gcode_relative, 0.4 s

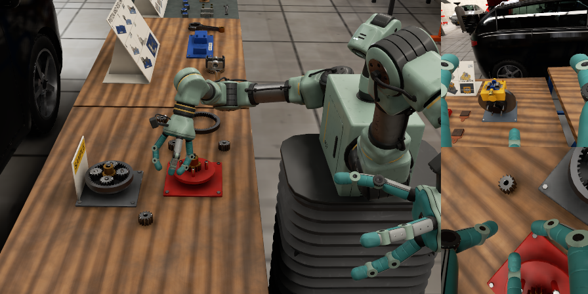R 526 -42 963, 24 48 -85, 16 -88 -45, 49, tips 0 -32 146, 28 16 147, -28 16 147. L 217 590 1301, 98 2 -19, 11 -89 44, 142, tips 0 82 147, 71 -41 147, -71 -41 147. Base. Camera 432 1140 1793, -3 -84 -54, -100 2 2

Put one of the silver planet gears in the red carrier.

T1 G91 G1 X24.5 Y33.7 Z-11.9 A10.7 B-4.0 C-2.9 S49.5
